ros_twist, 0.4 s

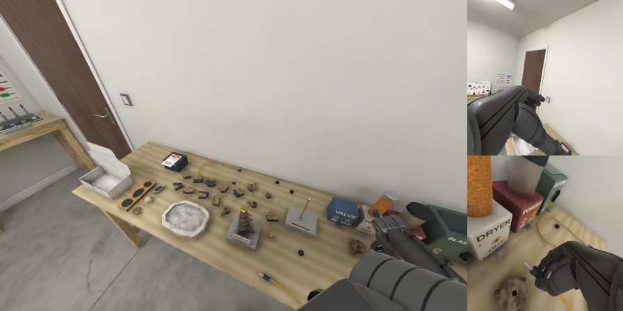R 132 -663 913, 23 4 -97, -71 -68 -19, 9, tips 13 28 104, 20 51 105, 6 49 105, -9 36 47, -18 35 43. L 482 253 1574, 52 -68 -52, -86 -43 -29, 81, tips 13 10 103, 18 -89 104, 3 -89 105, -11 -90 102, -24 -88 86. Base. Head -24 38. Camera 129 -36 1596, 71 -32 -62, -41 -91 0

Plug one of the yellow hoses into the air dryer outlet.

right_twist: {linear: {x: -0.002, y: -0.003, z: -0.004}, angular: {x: 0.00, y: 0.02, z: -0.02}}
right_gripper: {position: 0.000}
right_thumb: {thumb_x: 0.000, thumb_y: -0.010, thumb_z: 0.005}
right_index: {index_x: 0.000, index_y: 0.004, index_z: 0.000}
right_middle: {middle_x: -0.002, middle_y: 0.004, middle_z: 0.000}
right_ring: {ring_x: 0.000, ring_y: 0.000, ring_z: 0.000}
right_little: {little_x: 0.000, little_y: 0.000, little_z: 0.000}
left_twist: {linear: {x: 0.001, y: -0.001, z: 0.000}, angular: {x: 0.00, y: 0.00, z: 0.00}}
left_gripper: {position: 0.081}
left_thumb: {thumb_x: 0.000, thumb_y: 0.000, thumb_z: 0.000}
left_index: {index_x: 0.000, index_y: 0.000, index_z: 0.000}
left_middle: {middle_x: 0.000, middle_y: 0.000, middle_z: 0.000}
left_ring: {ring_x: 0.000, ring_y: 0.000, ring_z: 0.000}
left_little: {little_x: 0.000, little_y: 0.000, little_z: 0.000}
cmd_vel: {linear: {x: 0.000, y: 0.000}, angular: {z: 0.000}}
head: {pan: 0.00, tilt: 0.00}
